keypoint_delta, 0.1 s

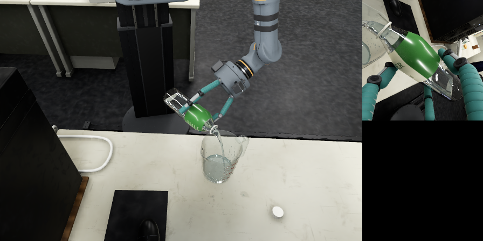R 27 568 531, -75 53 -39, -41 -84 -35, 89. Camera 737, 0 74 67, 100 0 0

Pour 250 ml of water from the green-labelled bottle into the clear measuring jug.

R501499500497495500502503502
